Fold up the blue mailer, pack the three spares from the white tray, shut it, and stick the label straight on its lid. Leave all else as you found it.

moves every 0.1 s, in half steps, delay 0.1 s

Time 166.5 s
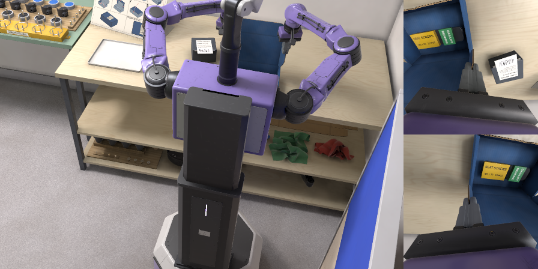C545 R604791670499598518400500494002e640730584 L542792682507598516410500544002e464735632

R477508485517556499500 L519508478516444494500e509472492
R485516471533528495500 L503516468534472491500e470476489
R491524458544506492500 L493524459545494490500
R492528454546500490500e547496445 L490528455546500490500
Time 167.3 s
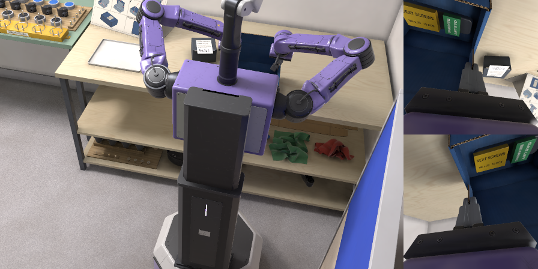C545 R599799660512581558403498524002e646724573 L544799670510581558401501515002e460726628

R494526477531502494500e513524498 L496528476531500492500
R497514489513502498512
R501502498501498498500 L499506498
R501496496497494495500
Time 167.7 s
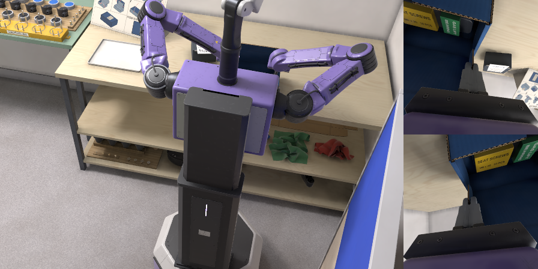C545 R598803656515569571403497523014e649728571 L543803667512569571401502515002e461727629

R497476474
R495460453498496499500
R512462451488496505500
R535476466476492512530
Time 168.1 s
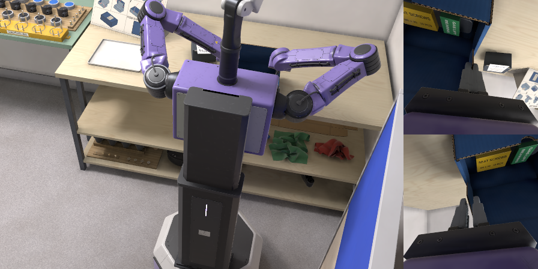C545 R598798650513570570402499520014e652726564 L543803667513569571401502515002e461727629

R562484478460484524500
R571480483453476534500e546538411
R555470489454466545500e535542435
R528462496458460551500e518534474
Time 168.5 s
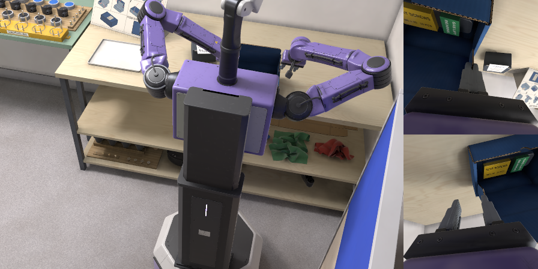C545 R608795646496585553401488512044e658729553 L543803667512569571401502515002e461727629

R507456504462456554500e504520509
R500452508464456554500e494512536
R498452508466454555500e486506556
R496452507466456555500e480508571
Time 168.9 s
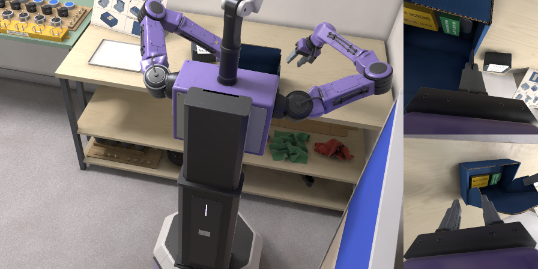C545 R610788646457587526410458493044e660734551 L543803667512569571401502515002e461727629

R494458507466466555500
R493466509462478554500
R491480508458500552500
R489490509453518549500
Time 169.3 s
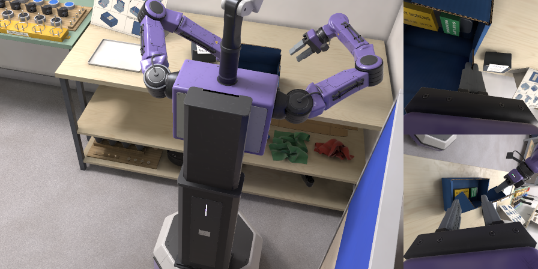C545 R610781647429570497431429490044e656735564 L543803667512569571401502515002e461727629

R490498507447530545500
R489500509446534543500
R489500509446536543500
R489500509446536543500
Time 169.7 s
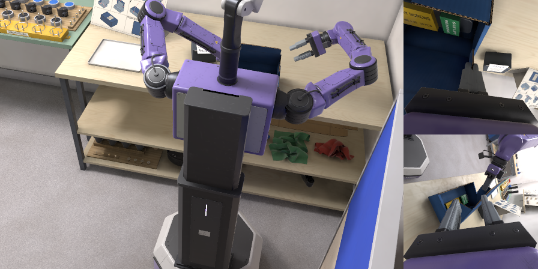C545 R608780649411545493455415526044e654740570 L543803667512569571401502515002e461727629

R490500507446536543500
R490500507446536543500
R490500507448536543500
R490500507449534541500
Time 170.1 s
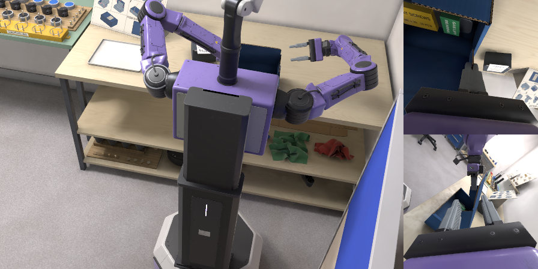C545 R606780651401516506491424564044e656746567 L543803667512569571401502515002e461727629

R492500506457530535500
R495500505468522526500
R497500503481514515500
hold
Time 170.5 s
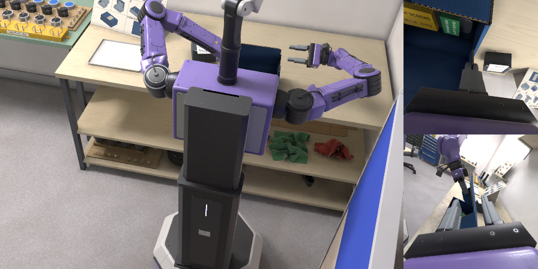C545 R605780651402501519515440579044e659748563 L543803667512569571401502515002e461727629

hold
hold
R471502508500496500500e494506513
R444502515498494499500
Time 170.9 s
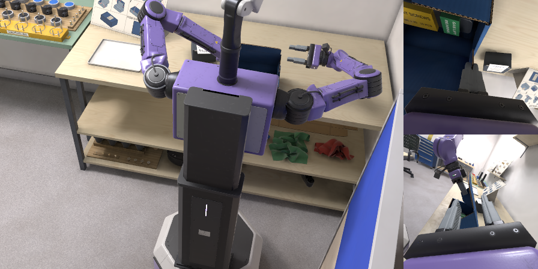C545 R604780652402500520516441579044e659748563 L543803667512569571401502515002e461727629

R430502518
R442500513
R465500507
R485500502500500500460 L500502500498500499512
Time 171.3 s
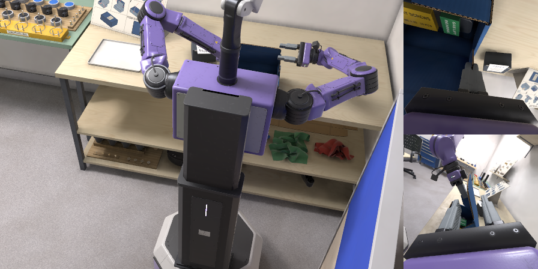C545 R594780654401500517514442580044e657749567 L543803667512569571401502515002e461727629

R498500501500500500460 L501502498
R500500500500500500473 L500496492499500502500
L496476470
L489458451498504501500
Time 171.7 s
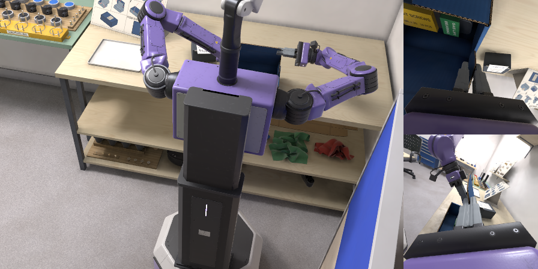C545 R593780654401500517514442580002e657749568 L543803666512569571401501515014e461727629

L464460460481516501500e424486474
L442474483464532502500e374516468
L432492505457550504500e355544462
L439504516461564505500e374556462
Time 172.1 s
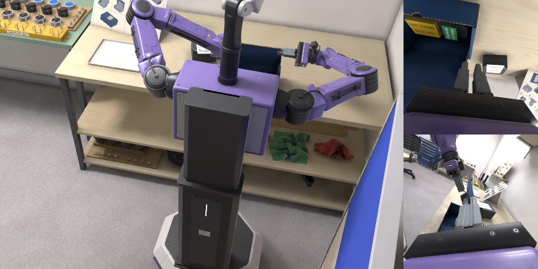C545 R593780654401500517514442580002e657749568 L536797660519578559404503527014e450724625

L465516521476576505500e412562473
L490526526490584505540e448558487
L506532529498590506540e477554502
L510536530503592505540e495552511
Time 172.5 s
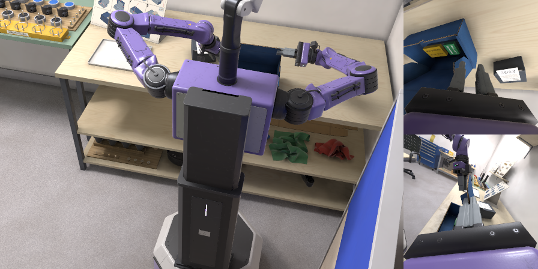C545 R593780654402500517514442580002e657749568 L531801664539587531431505572054e432736620

L510536530505592504534e506548516
L508536529505590504500e517548521
L510536530505590504500e532546528
L513538527505588504500e548544535
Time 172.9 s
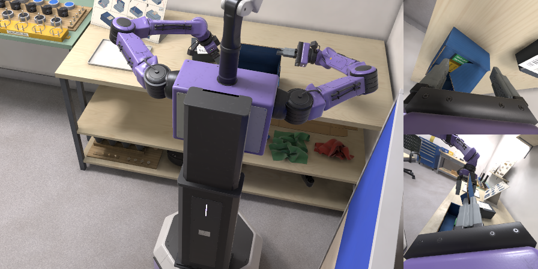C545 R593780654402500517514442580002e657749568 L533807670548588508480502598088e435745624

L528542518503572503500e557542535
L541546508503550503500e560532532
L535542502502526501500
L519532499
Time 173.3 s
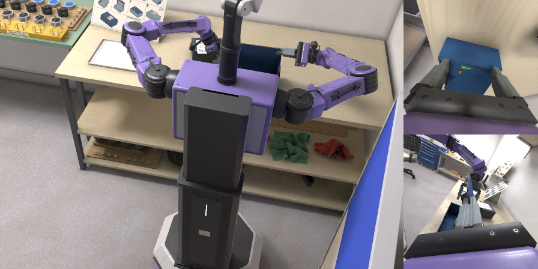C545 R593780654402500517514442580002e657749568 L538815672546588492516500599088e445751630

L504522501
L498518499
hold
hold
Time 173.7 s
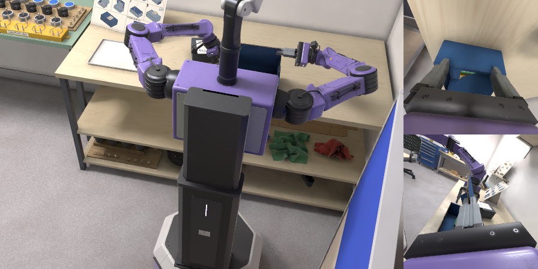C545 R593780654402500517514442580002e657749568 L539819672547588492517500599088e445753630

hold
L499508502
R499504498502498499500 L499514502
R497518482520498495500 L500520500
R494538463541500493500 L500522500
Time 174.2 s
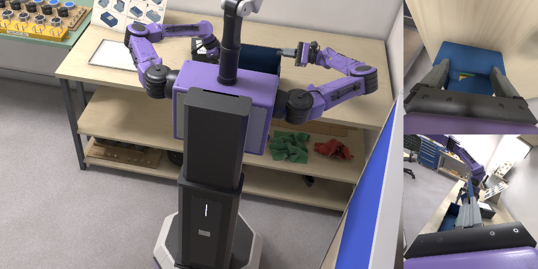C545 R593781653401500517514439578002e657749567 L539819672547588492517500599088e445753630

R490564441562500489500 L500522500
R488586432572498487500
R489602437577498485500 L500522500
R492608448579498485500
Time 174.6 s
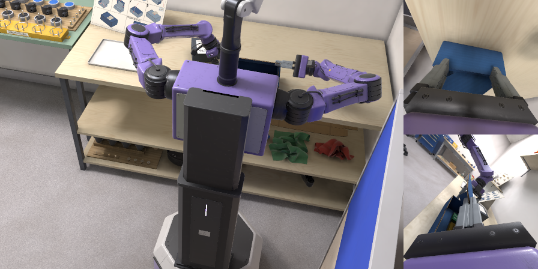C545 R591791643402500518509415551002e660753562 L539820672548587492517500599088e445754630

R495608461577498487500
R497600474575498486500
R499572487566498488500
R501538498560498488500
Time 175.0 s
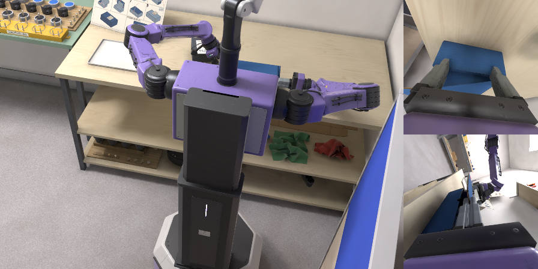C545 R589809636402500517502400507002e660760560 L539820672548587492516500599088e445754630

R501502511557500489500
R503476520560500488500
R506460531563500489500
R505456539568500488500
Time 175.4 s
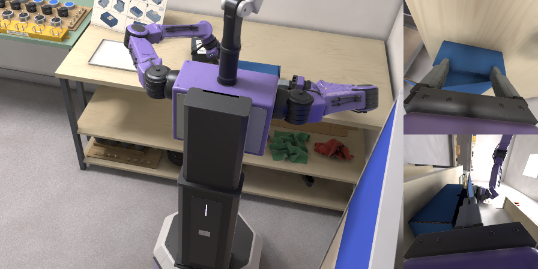C545 R590809637401500517495404472002e660763560 L539820672548587492516500599088e445754630

R508464544570500489500
R508472546570500489500
R506484543570500489500
R506494537563500489500
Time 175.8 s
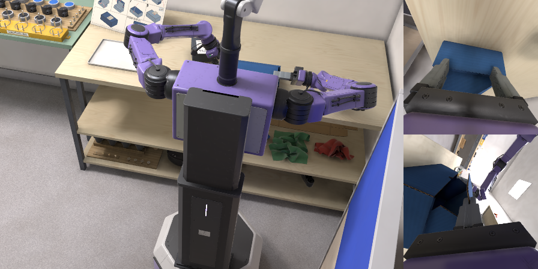C545 R591803644401500517489425435002e659762562 L539820672548587492516500599088e445754630

R503502526546500492500
R502502513520500495500
R500496500483500501500
R498490491450502507500e509492484
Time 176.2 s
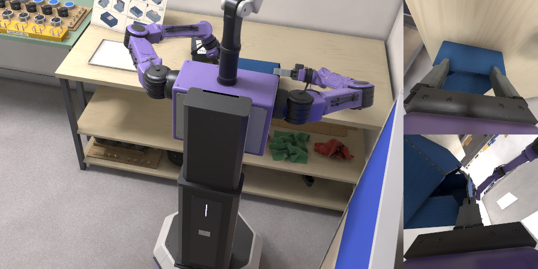C545 R592802648401500517486444418002e657764565 L539820672548587492516500599088e445754630

R498482487426500512500
R498478485417500514514
R498474487413500514500
R501472490415500513500
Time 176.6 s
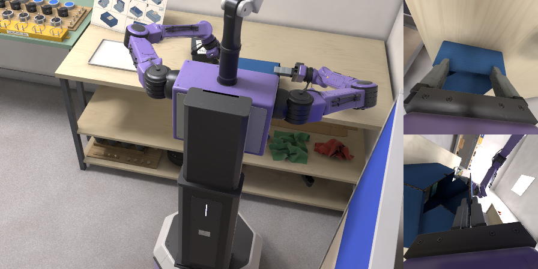C545 R591798645401500517492410457016e659760562 L539820672548587492516500599088e445754630

R514476494432500512500
R532482497452500509508
R551488498471498506500
R561488499485498502500
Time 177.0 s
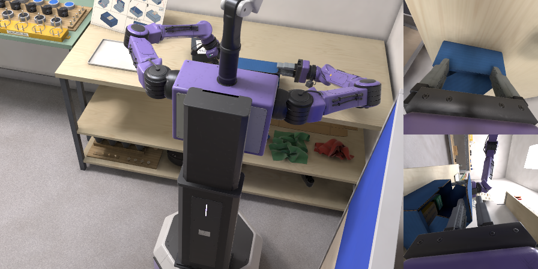C545 R594794643402500517498401489024e660757560 L539820672548587492516500599088e445754630

R551480498496494491500
R532466497504488478500
R511446497509478461500
R498436499511472447526
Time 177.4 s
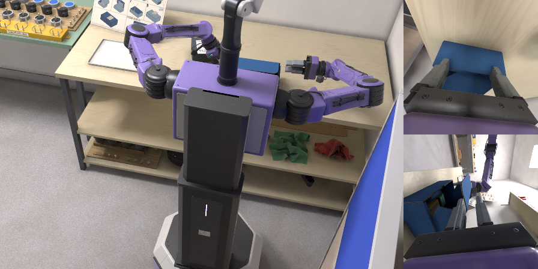C545 R602789642401508513491401491024e661755558 L539820672548587492516500599088e445754630

R468438510513468439500
R440452520514468437500
R417464528512466437500
R408468532512468437500e440426579
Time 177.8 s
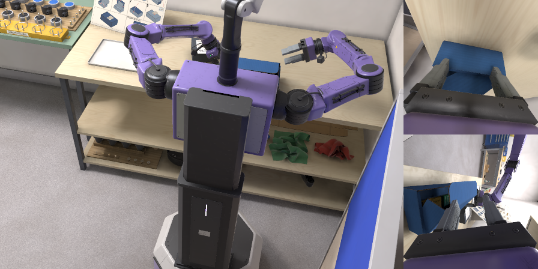C545 R594778644412547494455414476050e656740566 L539820672548587492516500599088e445754630

R408470532516468438500
R415474530521468442500
R431482524531470451500
R449492519543472460500
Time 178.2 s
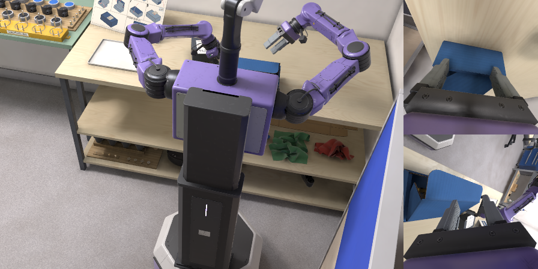C545 R580774648434574486436435459050e646730576 L539820672548587492516500599088e445753630

R465500515554472472500
R473504513559470477500
R478506512562468480500e512490479
R475504514562468478500e515494477
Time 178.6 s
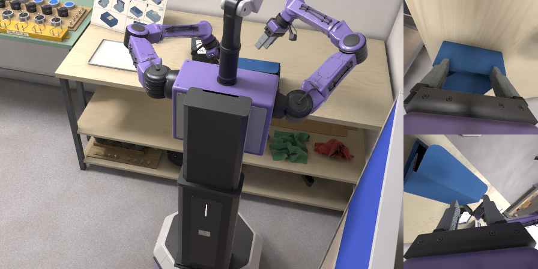C545 R573773651452588505437470428050e642722577 L539820672548587492516500599088e445753630

R475506514562470478500
R476506512562470480500
R476506512562470480500
R476506512562470480500
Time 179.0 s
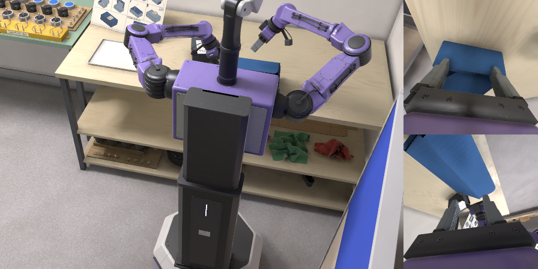C545 R569774652460587528449505414050e644721574 L539820672548587492516500599088e445753630

R476506512562470478500e511500482
R476506512560470478500e512506487
R478506512560470478500
R478506512560470480500
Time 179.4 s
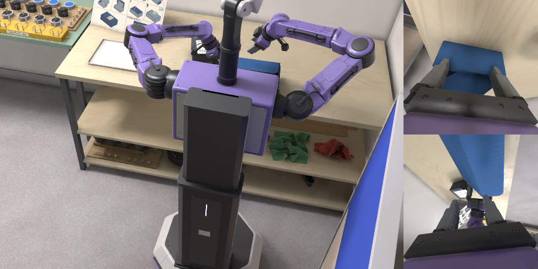C545 R564775654464577553469544415050e646721570 L539820672548587492516500599088e445754630

R480504511551474483500
R483504508539480488500
R492502506523488494500
hold
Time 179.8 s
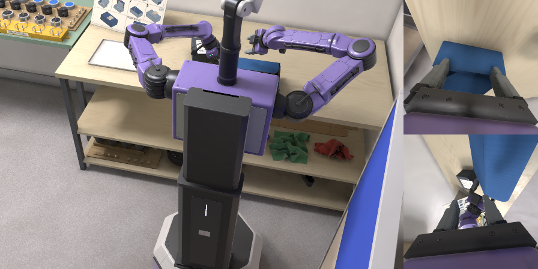C545 R560775655461562568488570430050e648723570 L539820672548587492516500599088e445754630

R501502504
hold
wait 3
R503502505
R504504507
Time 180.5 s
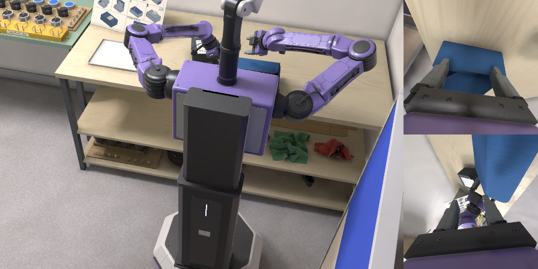C545 R560775655461561569488571431050e648724569 L539820672548587492516500599088e445754630

hold
hold
hold
R500526492
R497550480
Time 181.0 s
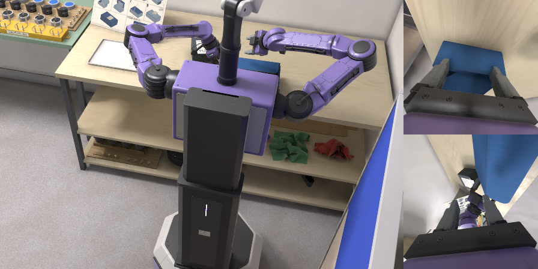C545 R561776656461561569488571431050e648724570 L539820672548587492516500599088e445754630

R496570472
R495570474
R499564483e509542513
R499556496e506538514
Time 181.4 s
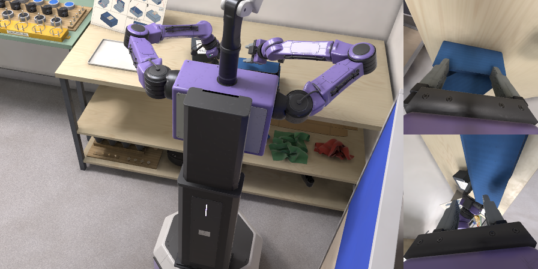C545 R560785651461561569488571431050e650728571 L539820672548587492516500599088e445754630

R502550509e501534517
R502546513e499530516
R504544516
R504540516
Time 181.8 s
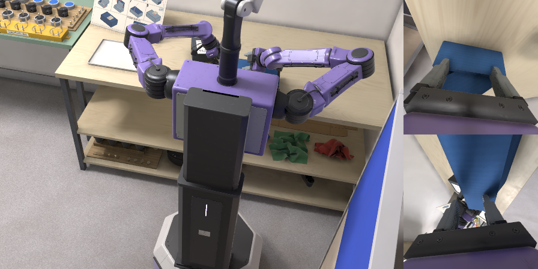C545 R560794651460561569488571431050e651735573 L539820672548587492516500599088e445754630

R505534520
R505526524
R504516522501500498500
hold
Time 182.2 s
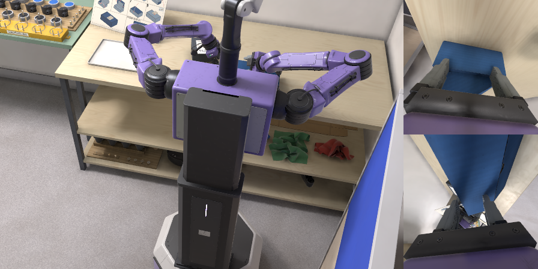C545 R560800653460561569488571430050e650738576 L539820672548587492516500599088e445753630

hold
hold
R502506509 L500526500
R503508511 L500530500
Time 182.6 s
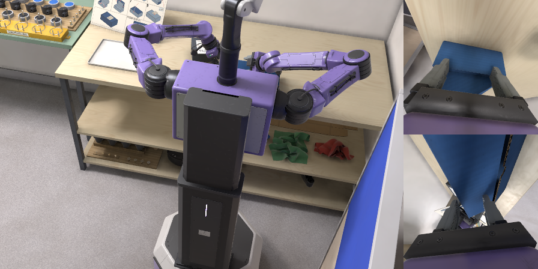C545 R560801654460561569489571430050e650738576 L539820672548587492516500599088e445753630

R504514516 L500532500
R503518518
R503526518
R502532513
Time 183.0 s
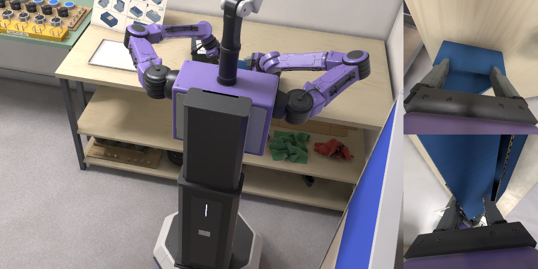C545 R561803655460561568489571430050e649739577 L539820672549587492516500599088e445754630

R501536504
R501534498498500499500
R501530496489500501500
R501524496479500502500
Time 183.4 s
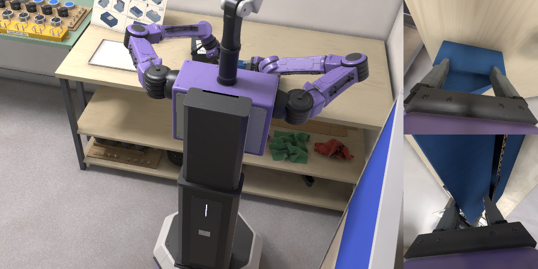C545 R560809655460562567489570429051e649743579 L539820672549587492516500599088e445754630

R501520498467500505500
R501518496457500506500
R501520496450500508500e455424518
R500520494448502508500e459448519
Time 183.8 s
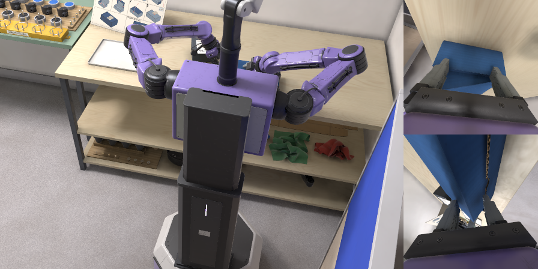C545 R560812653458573554487554417050e646736580 L539820672549587492516500599088e445754630

R500522494452502507500
R498526493459500507500
R498528493469500506500
R497528495480500505500
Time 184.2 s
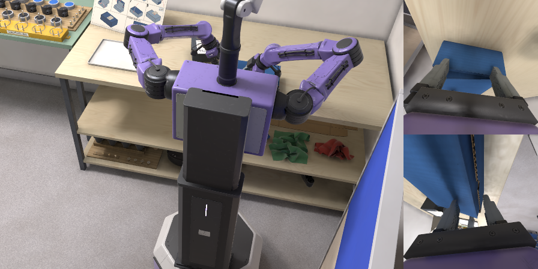C545 R560816651454583532484527405050e641733584 L539820672549587492516500599088e445754630

R499524498489500501500
R500522500
R501514504
hold
